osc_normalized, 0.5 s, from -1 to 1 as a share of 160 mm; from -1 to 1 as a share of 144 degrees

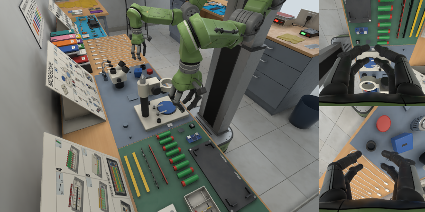R 411 -289 91, 0 1 -100, 70 72 0, 45, tips 19 -31 146, 18 31 146, -18 31 146, -18 -31 147. L 460 320 198, 0 0 -100, 100 -7 0, 10, tips 19 13 146, 18 -13 146, -18 -13 146, -18 13 147. Base. Camera 724 672 614, -31 -65 -70, -90 43 0

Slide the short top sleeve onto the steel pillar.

[-0.005, -0.017, -0.233, 0.002, 0.000, -0.008, 0.27, 0.000, 0.000, 0.000, 0.000, 0.000, 0.000, 0.000, 0.000, 0.000, 0.000, 0.000, 0.000, 0.001, -0.002, 0.000, 0.000, 0.000, 0.000, 0.85, 0.000, 0.000, 0.000, 0.000, 0.000, 0.000, 0.000, 0.000, 0.000, 0.000, 0.000, 0.000, 0.000, 0.000, 0.000]
